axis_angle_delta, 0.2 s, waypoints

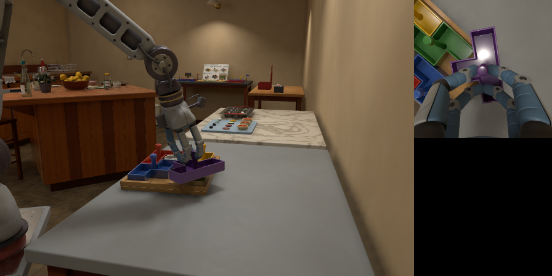R 789 41 105, 28 9 -96, 33 -95 0, 12, tips 19 -14 146, 18 14 146, -18 5 143, -18 -5 143. Camera 611 -798 360, 25 94 -23, 97 -26 0

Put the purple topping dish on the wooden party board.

position: -0.8 1.2 0.1; rotation: 0.01 -0.01 -1.00 10.0; gripper: 0.0; thumb: 0.0 1.7 -0.8; index: 0.0 -2.5 -1.2; middle: 0.0 -1.5 -0.8; ring: 0.0 1.5 -0.8
